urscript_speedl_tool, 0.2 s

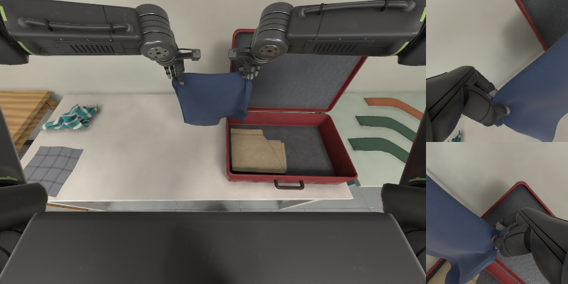R 107 325 432, 0 100 0, -3 0 100, 0, tips 16 48 98, 23 56 106, 2 41 103, -11 42 102, -23 44 92. L -105 326 426, 0 100 0, 3 0 -100, 2, tips 15 -25 104, 18 -40 105, 4 -39 106, -11 -39 103, -24 -40 92. Base. Head 0 60. Camera 1522, 0 87 50, 100 0 0

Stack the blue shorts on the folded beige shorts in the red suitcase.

speedl(in_tool([-0.009, -0.002, 0.000, 0.00, 0.00, 0.00]), a=5) # right
rq_move(255) # right
set_thumb([0.000, 0.000, 0.000]) # right
set_index([0.000, 0.000, 0.000]) # right
set_middle([0.000, 0.000, 0.000]) # right
set_ring([0.000, 0.000, 0.000]) # right
set_little([0.000, 0.000, 0.000]) # right
speedl(in_tool([0.007, 0.002, -0.001, 0.00, -0.01, 0.00]), a=5) # left
rq_move(255) # left
set_thumb([0.000, 0.000, 0.000]) # left
set_index([0.000, 0.000, 0.000]) # left
set_middle([0.000, 0.000, 0.000]) # left
set_ring([0.000, 0.000, 0.000]) # left
set_little([0.000, 0.000, 0.000]) # left
set_base([0.006, -0.285, 0.01])
set_head([0.00, 0.00])
